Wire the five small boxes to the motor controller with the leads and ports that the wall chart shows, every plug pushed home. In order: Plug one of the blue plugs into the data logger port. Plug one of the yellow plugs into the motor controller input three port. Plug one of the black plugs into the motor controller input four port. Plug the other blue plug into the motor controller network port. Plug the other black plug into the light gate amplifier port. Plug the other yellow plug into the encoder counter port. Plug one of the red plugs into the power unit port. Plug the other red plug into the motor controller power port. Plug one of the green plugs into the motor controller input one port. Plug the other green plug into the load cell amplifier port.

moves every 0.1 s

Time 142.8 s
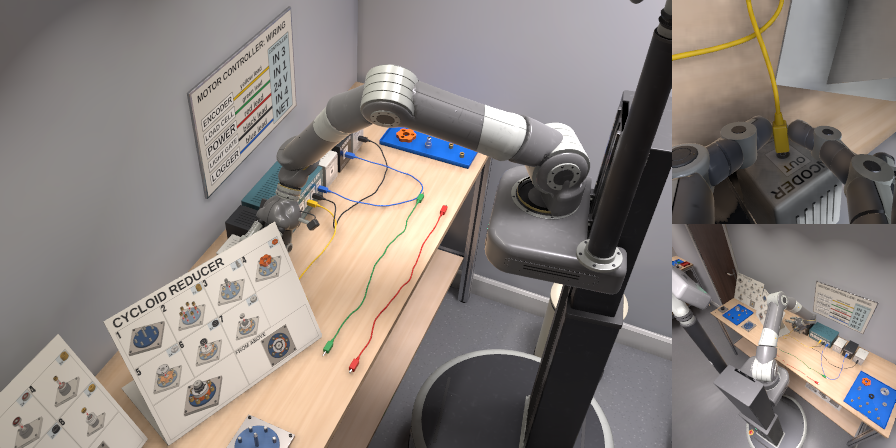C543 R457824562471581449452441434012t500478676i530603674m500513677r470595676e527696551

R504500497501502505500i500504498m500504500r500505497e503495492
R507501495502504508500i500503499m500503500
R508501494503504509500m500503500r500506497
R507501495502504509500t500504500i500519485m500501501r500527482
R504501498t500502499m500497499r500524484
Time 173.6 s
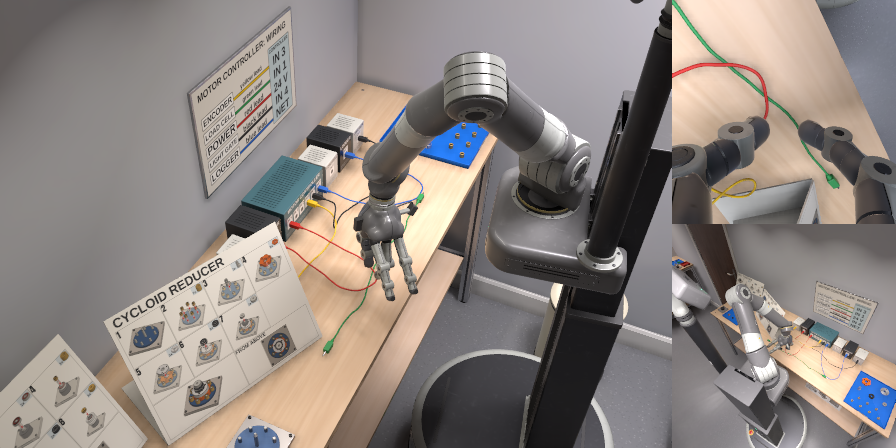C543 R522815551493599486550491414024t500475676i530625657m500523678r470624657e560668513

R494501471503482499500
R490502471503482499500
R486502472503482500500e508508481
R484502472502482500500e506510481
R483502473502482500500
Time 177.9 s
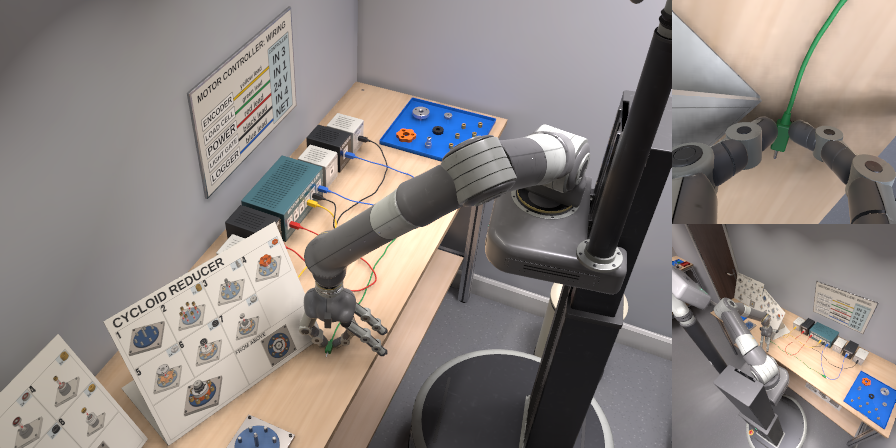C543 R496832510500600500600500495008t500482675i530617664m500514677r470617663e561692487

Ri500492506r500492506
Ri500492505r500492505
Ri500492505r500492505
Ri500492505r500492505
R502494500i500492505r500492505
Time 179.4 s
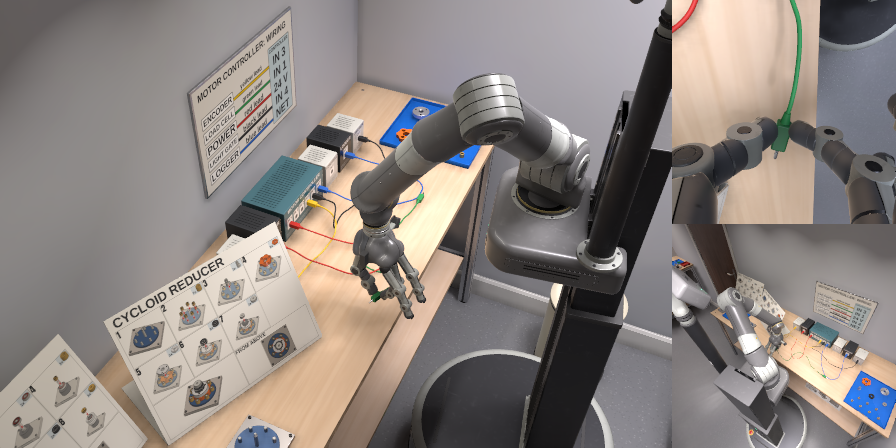C543 R526819539506599489582489444008t500483675i530594677m500514677r470595676e564672503

R524499546497517497500e480496527
R522499545497518497500e478498528
R518499544497518497500e477501529
R512500541496518498500e477504530
R505500538496518498500
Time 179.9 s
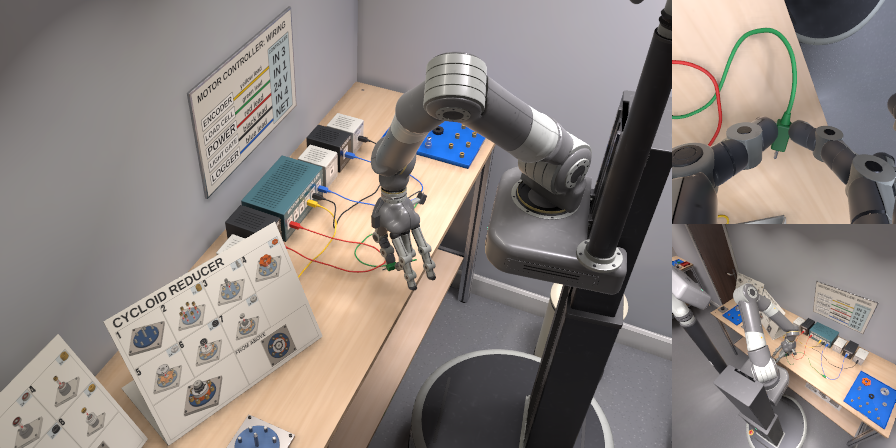C543 R536819563504598480558481421008t500483675i530594677m500514677r470595676e553671519

R498501536497517498500
R491501534497517499500
R485502531497518500500
R480502528496518500500
R475502525496517500500
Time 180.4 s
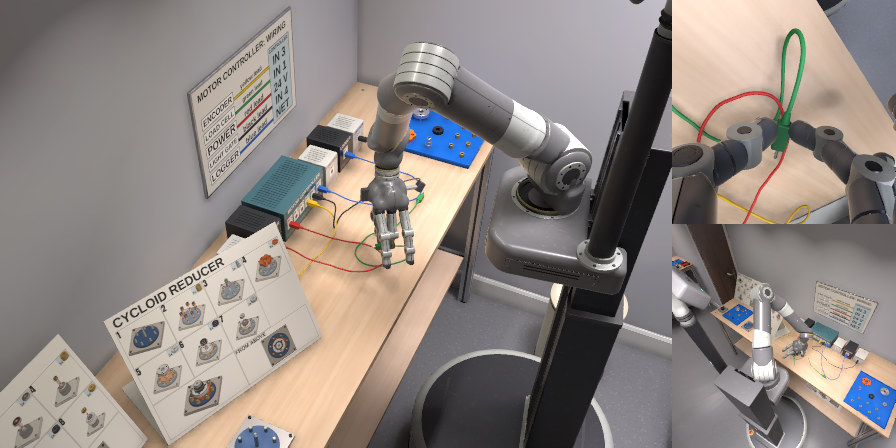C543 R528819580498596473528474408008t500483675i530594677m500514677r470595676e542675536

R469502524496518501500
R467502523496518501500e487511524
R467502523496517501500e488512522
R466503522496518501500
R465503522496518501500
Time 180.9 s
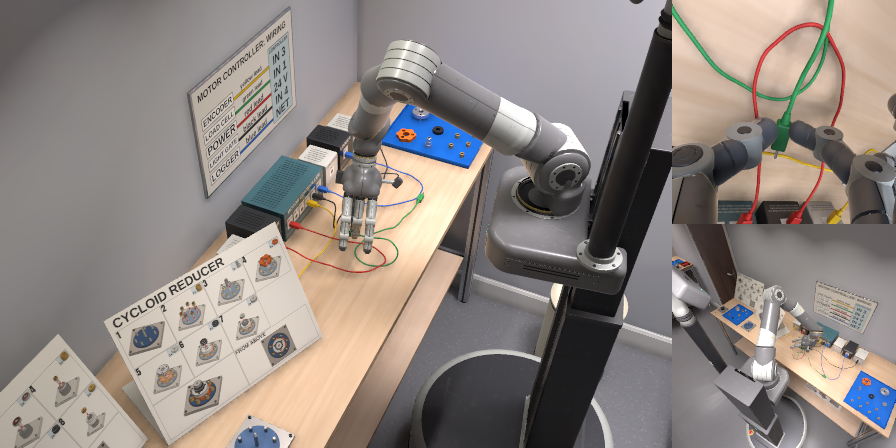C543 R512821591488594468499468405008t500483675i530594677m500514677r470595676e535682550

R465503523497516501500
R465504521498512501500
R468505518499507501500
R473505514499503501500
R482503509
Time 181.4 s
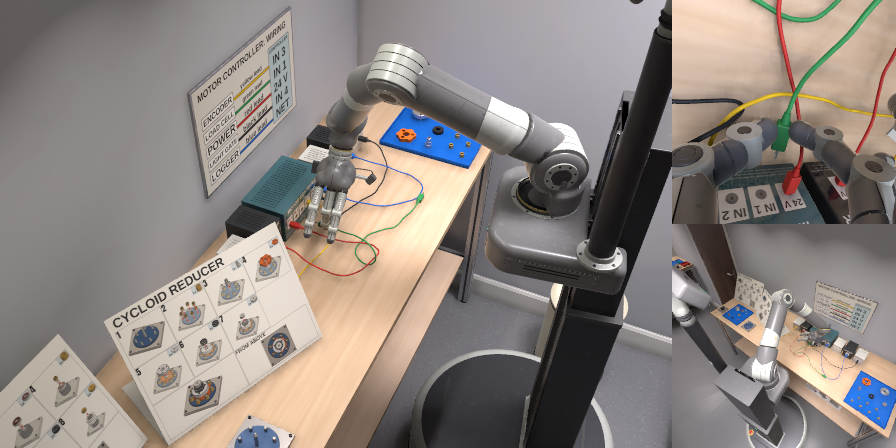C543 R493823603482593467481464409008t500483675i530594677m500514677r470595676e531689560

hold
R499500500501501501500
hold
R500500500500500501500
hold
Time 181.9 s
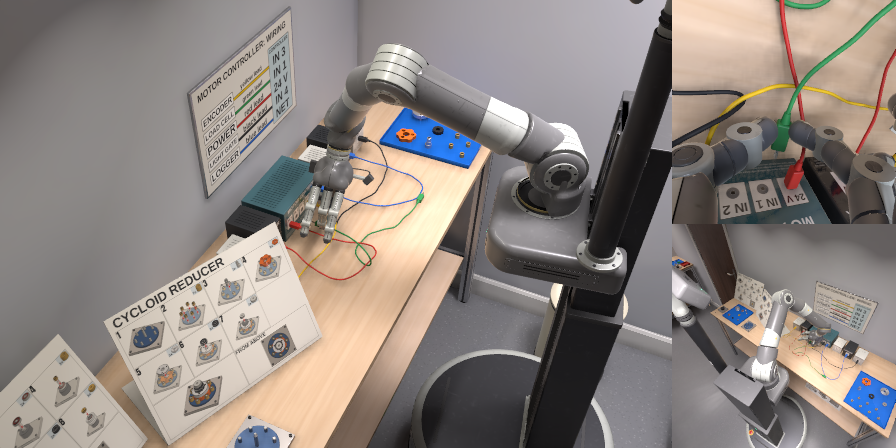C543 R492823603480592467481464409008t500483675i530594677m500514677r470595676e530689560

hold
hold
hold
R501500500
hold
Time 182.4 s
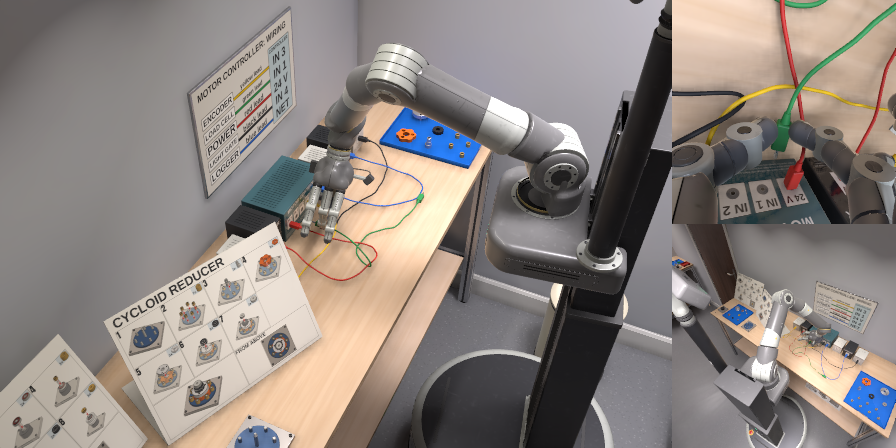C543 R492823603480592467481464409008t500483675i530594677m500514677r470595676e530689560

hold
hold
R491500505
R482500509e495510504
R480500510e494511504
R482500509500501500500
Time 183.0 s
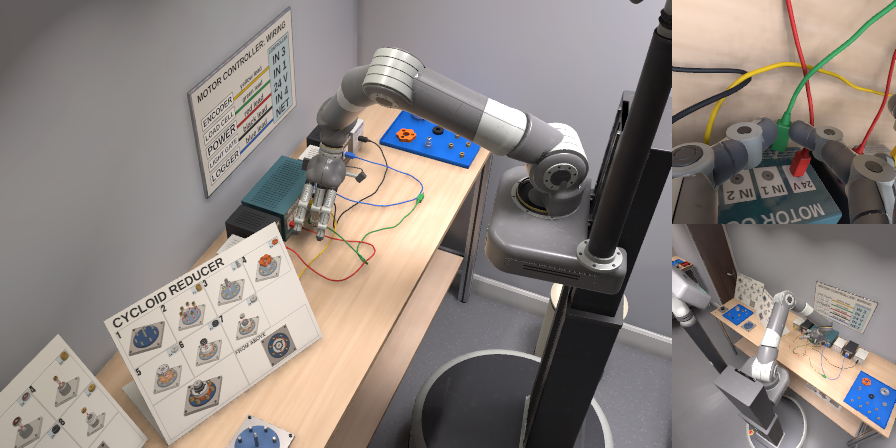C543 R486823606480592467481464409008t500483675i530594677m500514677r470595676e529693562

R487500507
R490500505
R492500504
R494500503
R494499503
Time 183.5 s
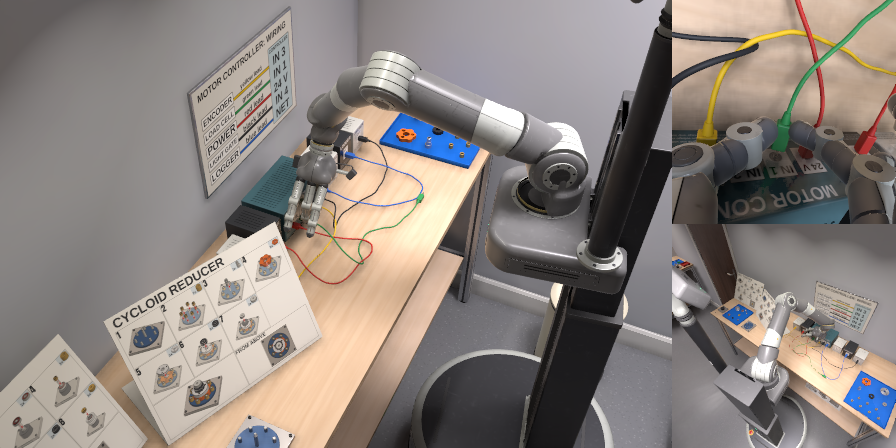C543 R481824608480592467480464409008t500483675i530594677m500514677r470595676e528695564

R493499503
R494500502
R496500501
hold
hold
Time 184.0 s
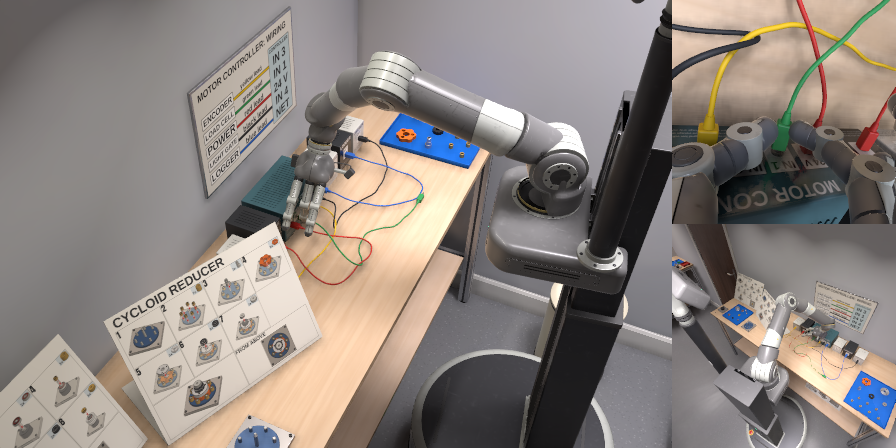C543 R480824609481592467480464409008t500483675i530594677m500514677r470595676e527696565

R497500501t500509496m500487495
Rt500499500m500499500
R498499501t500498500m500501500
R499499500t500498500m500501500
R500500500
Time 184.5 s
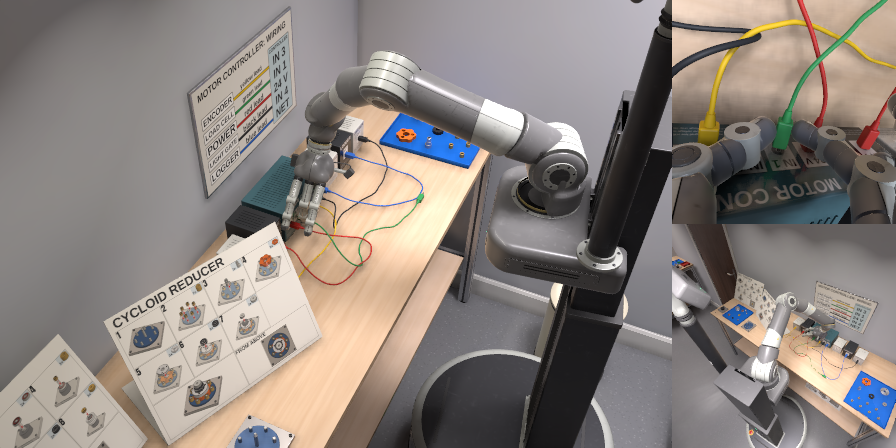C543 R479823609480592467480464409013t500481675i530594677m500517678r470595676e528696565

R501500499
R502500497503502501500m500499499
R504500494507505501500
R506501491510507502500
R506501489511508503500
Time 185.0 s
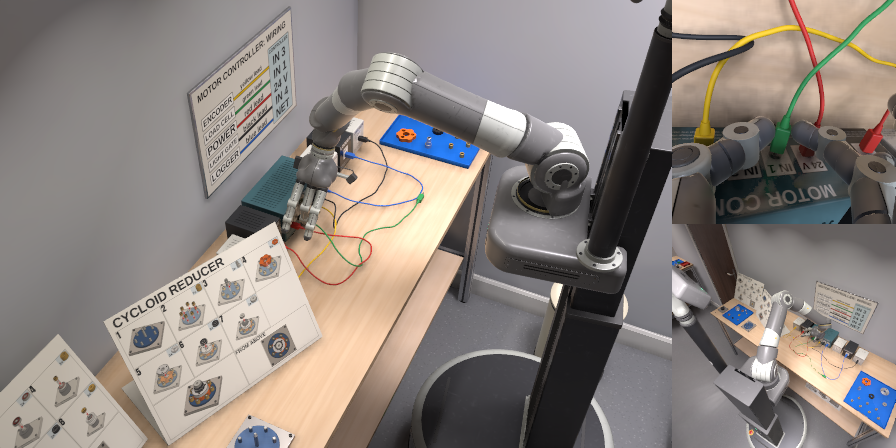C543 R481824607476594477475471408013t500480675i530594677m500516677r470595676e528692557

R505501492510507502500
R503501494507505501500t500499501i500530480m500502501r500530480
R502501496t500502499i500529482m500497499r500528482
R500501498502501500500t500507498i500518489m500490497r500517489
R500501500501500500500t500514495i500497502m500481492r500497502
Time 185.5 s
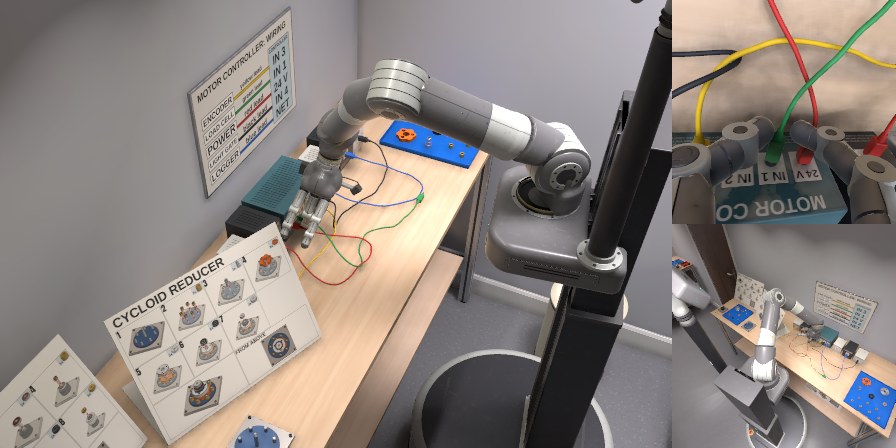C543 R482824605473596490468481407010t500480675i530621660m500514676r470620661e530690547

R499501500t500520492i500492506m500474487r500492506
Ri500492506m500478489r500492506
R497500500t500518492i500492505m500477488r500492505
R494499501t500519491i500492505m500476487r500492505
R491498502i500492505r500492505
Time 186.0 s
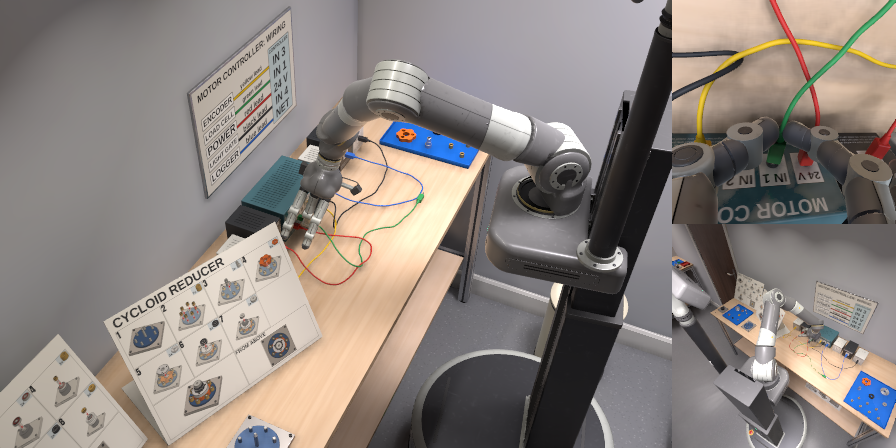C543 R482825605473596490468481407002t500484674i530608670m500509675r470608669e530690547

R489497503t500519492i500492505r500492505
R488497503i500493504r500492504
R486498503
R487498503r500495502
R488497502i500498501r500496502
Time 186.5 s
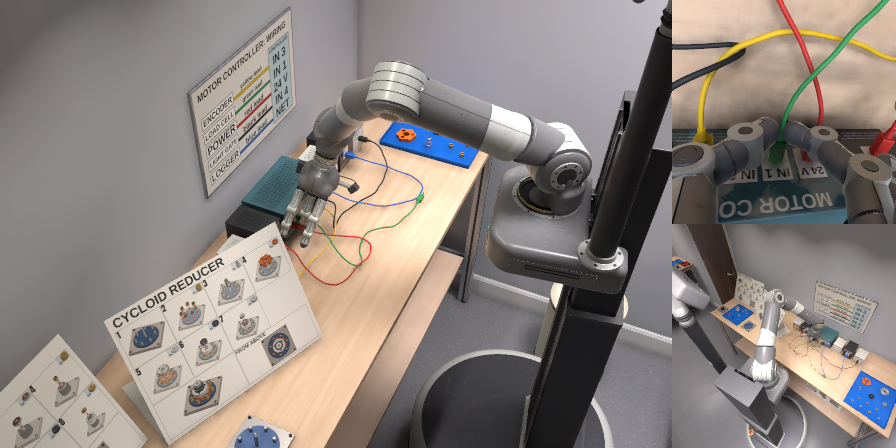C543 R481824606474596490467481407001t500484674i530599675m500509675r470597675e529691548

hold
hold
R493498501
R498498501m500476488
R499498500t500513494i500506496m500483492r500508496
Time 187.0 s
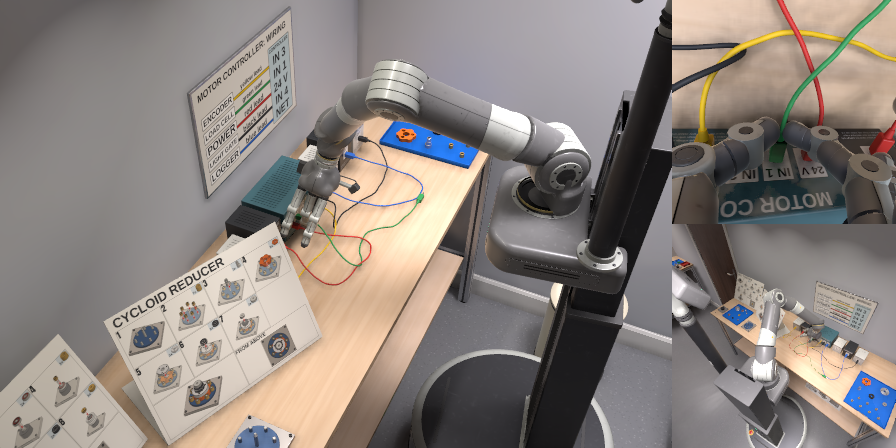C543 R481824606473596490467481407001t500484675i530598675m500509675r470595676e530691548

R499498500t500503499i500518488m500498499r500519490
R499497500t500496501i500519488m500509503r500523486
R500496500t500495501i500519487m500510503r500520486
R503492500t500495501i500512491m500511503r500514489
R508488499500500500500t500494501i500507494m500507501
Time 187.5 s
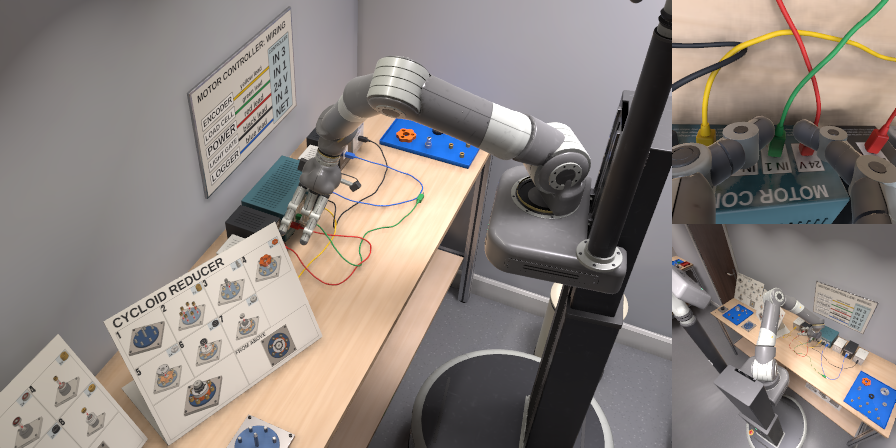C543 R482822606473596490468481407017t500479676i530622659m500519678r470623659e531689548

R515486498500501500500t500495500m500505500e508488492
R519485498500504499500m500502500
R525491504500510497500t500499500
R530498512501515496500
R532502515501517496500
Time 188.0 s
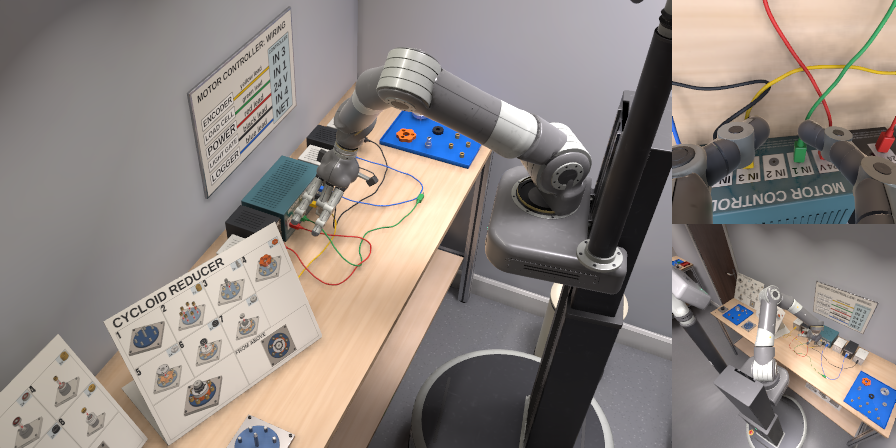C543 R494817608475597494455483412024t500475676i530624657m500522678r470625657e535682544

R532501515500518496500
R532501516500518496500
R533501516500517496500
R533501516499517495500
R533500516499517495500e499502503
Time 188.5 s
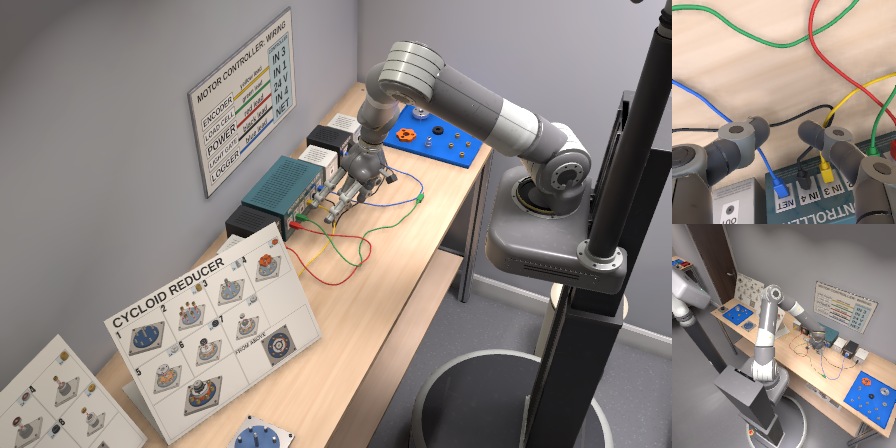C543 R514818618482598501425487435024t500475676i530624657m500522678r470625657e536680546

R533501516499517496500
R532501516500518496500
R532500516499518495500
R533500516498517495500
R533501516498517496500
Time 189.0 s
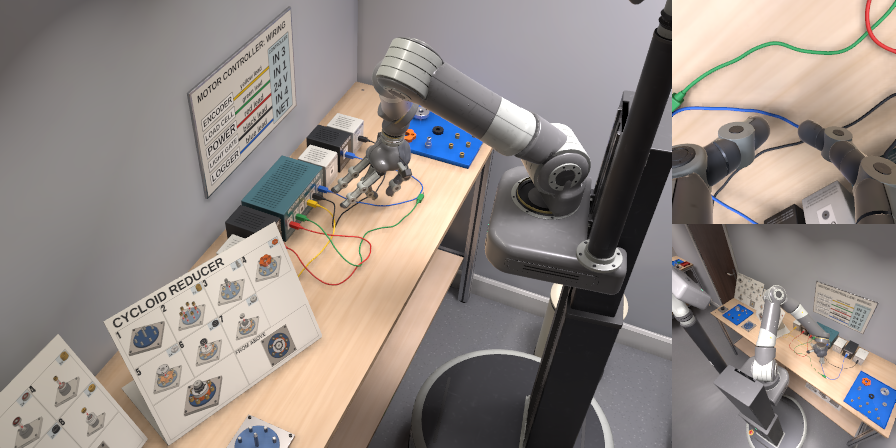C543 R532818626490599504407492464024t500475676i530624657m500522678r470625657e535681551

R533502516498518496500
R532502516498518496500
R531503516498517497500
R532504516498517497500e494509519
R531505515498517497500
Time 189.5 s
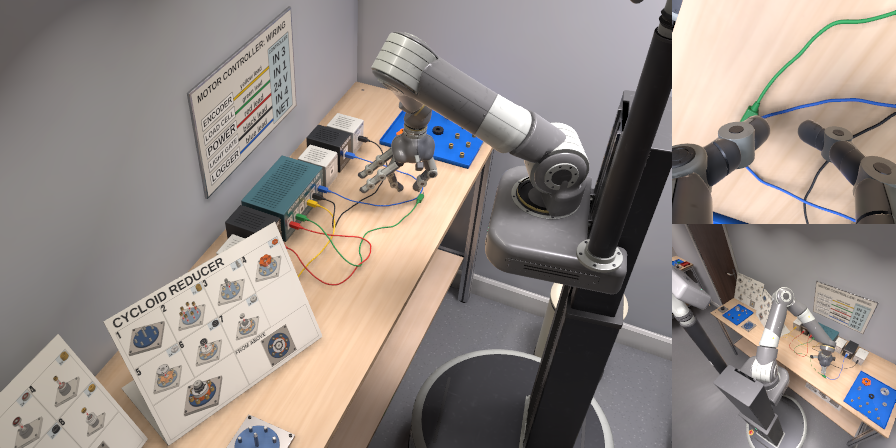C543 R550820635497600502400497498024t500475676i530624657m500522678r470625657e534684561

R524505512498514497500
R518505509498510498500
R510503505499505499500
hold
hold
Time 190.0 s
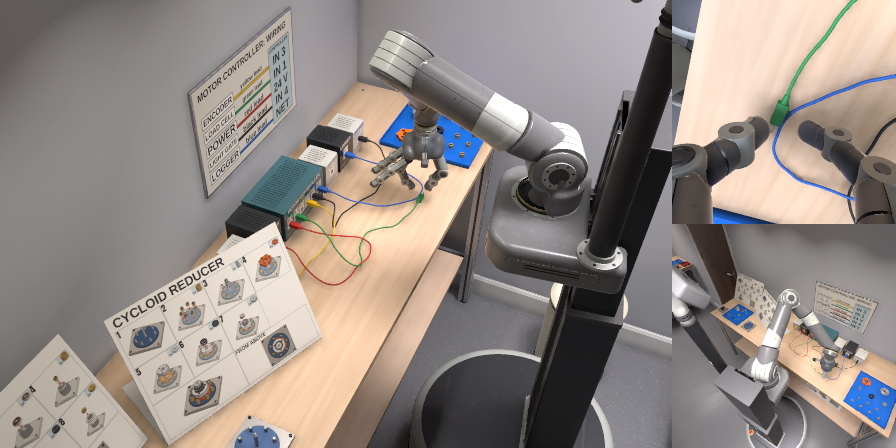C543 R557821638499600500401499511024t500475676i530624657m500522678r470625657e533687568

hold
hold
R498508495500501500500t500502499m500496499
R496516491500502500500t500505498i500495504m500492497r500497502
R496519492500502500500t500502499i500500501m500497499r500499500
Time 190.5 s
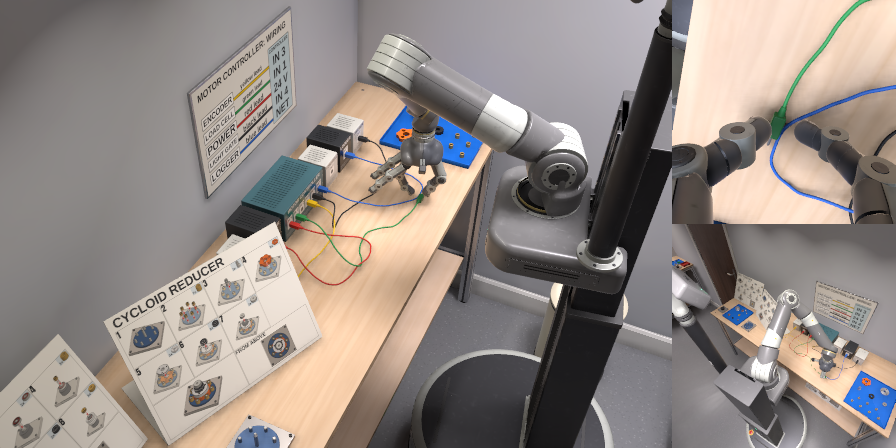C543 R556826635500600500401500512016t500478675i530622659m500518677r470623659e532688568

R497518495t500504499i500497503m500495498r500497502
R498515498500501500500t500499501i500503498m500503502r500503498
R500512499
R501507502
R503502506m500502500
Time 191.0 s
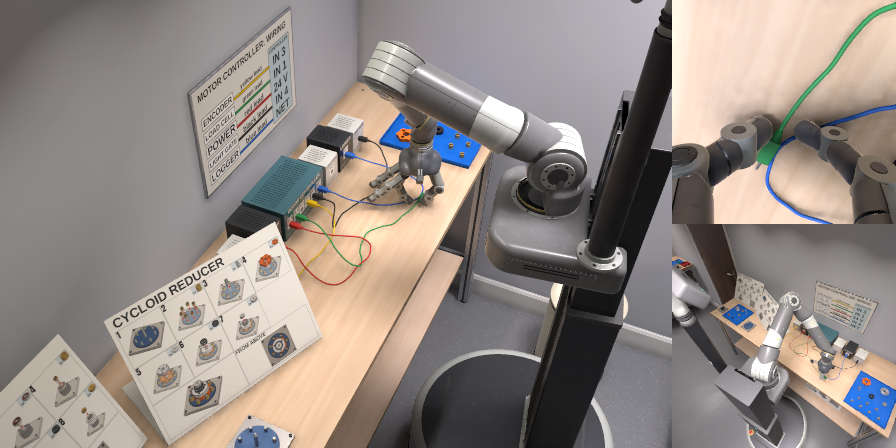C543 R555832635500600499401500514018t500478675i530624658m500519678r470625657e530693570

R504500508
R503501507
R502501504
R501502501
Rt500499501
Rt500503501m500496500
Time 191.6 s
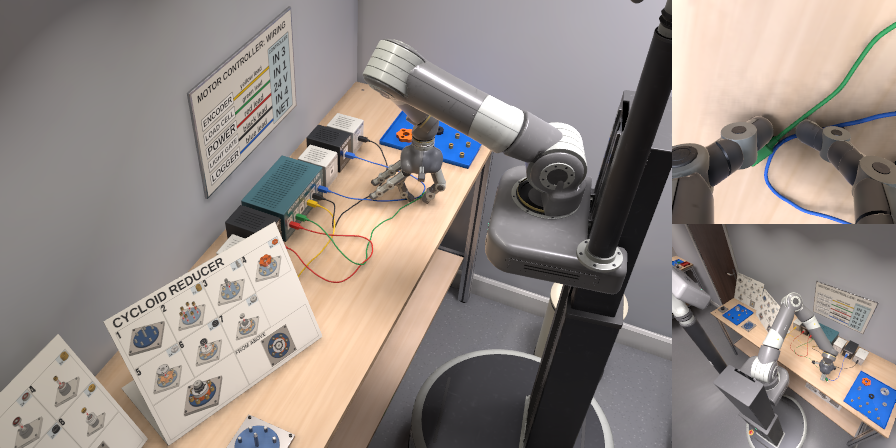C543 R556832637500600499401500514019t500478675i530624658m500521678r470625657e530694573

hold
Rt500504500m500495500
Rt500505500m500495500
Rt500505500m500495500
Rt500505500m500495500
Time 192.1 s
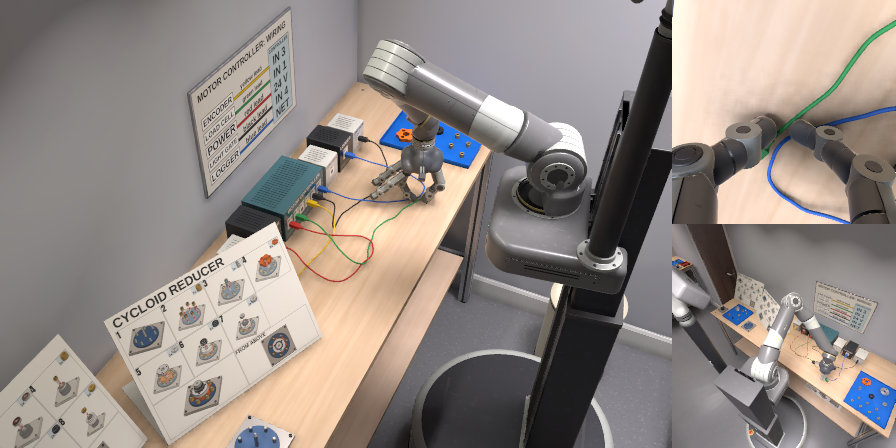C543 R557832637500600500401500514009t500482676i530624658m500514678r470625657e530694573

Rt500505500m500495500
Rt500506500m500495500
Rm500495500
Rt500506500m500495500
Rt500506500m500494500
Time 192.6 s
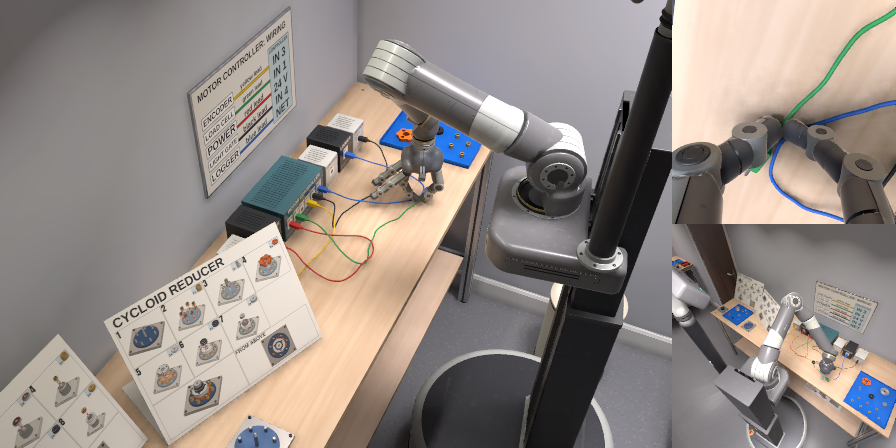C543 R557832638500600500401501514000t500486677i530624658m500508679r470625657e530694573

R498503500t500506499
R498503500t500507499
Rt500507499m500496499
Rt500509496i500499500m500487494r500499501
Rt500516493i500496503m500476488r500495504
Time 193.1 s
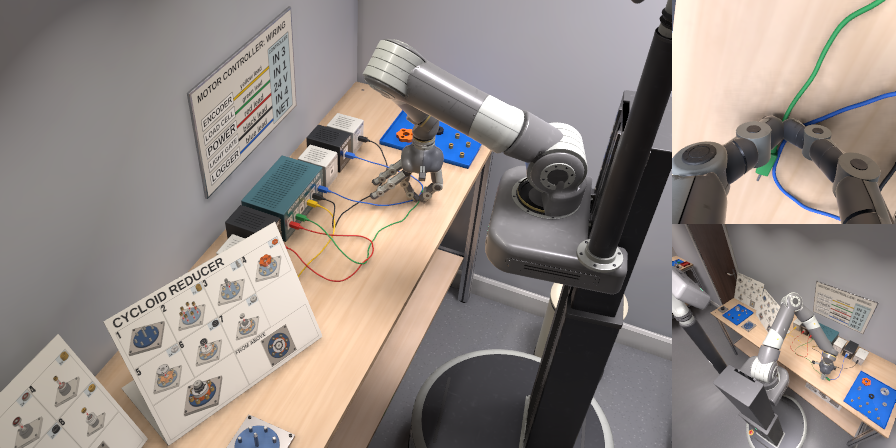C543 R557832638500600500401501514000t500489677i530623658m500507680r470624657e530694573

Rt500521489i500492506m500468482r500491507
Ri500493506m500469482r500492507
Ri500495504r500492506
Ri500497502r500492506
Rr500492505
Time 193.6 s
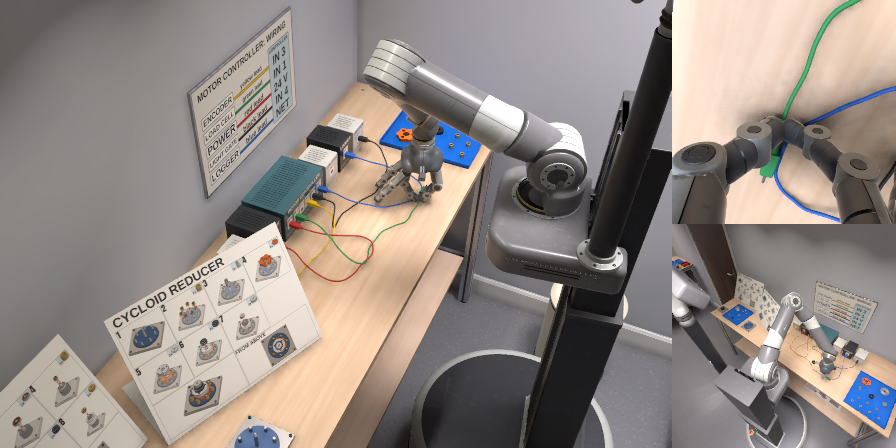C543 R557832638500600500401500514000t500490676i530611668m500506679r470612667e530694573

Rt500519490i500498501m500470483r500494504
R497503500t500509494i500503497m500483489r500501500
R495503500t500489498i500510492m500509497r500511492
R494503500t500480499i500515488m500527499r500516488
R494502500i500513490m500529501r500513489
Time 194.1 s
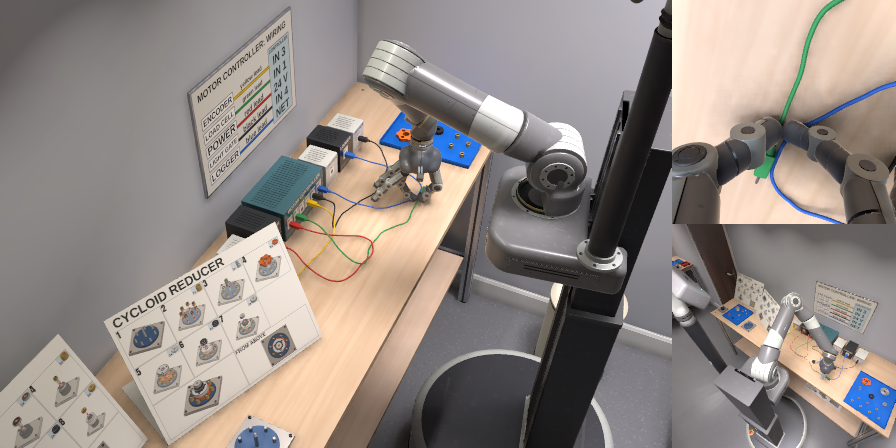C543 R556833638500600500401500514000t500486675i530614665m500509676r470614666e530694573

R495501500t500477502m500524502
R495501501t500478501m500517501e497504496
R494501501t500481501m500513501e498504497
R494501500t500485500m500510501
R495501500t500495500m500504500
